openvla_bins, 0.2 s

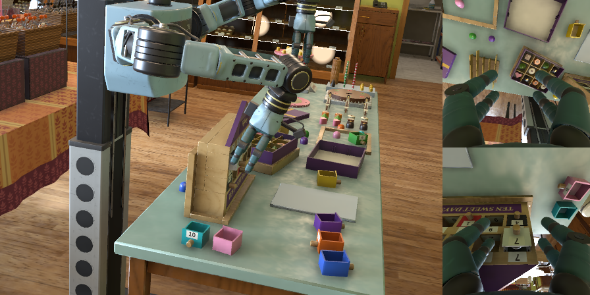R 59 22 1292, -43 82 37, -26 28 -92, 74, tips 19 -46 131, 19 44 131, -19 43 132, -19 -43 131. L 247 -283 1749, -8 94 32, -6 31 -95, 54, tips 19 35 131, 19 -35 131, -19 -35 131, -19 35 131. Base. Camera 582, 9 -94 -32

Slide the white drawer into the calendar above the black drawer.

137 128 128 127 134 129 128 128 132 128 128 126 128 128 127 128 128 129 128 128 128 128 128 128 128 123 128 128 128 128 128 128 128 128 128 128 128 128 128 128 128
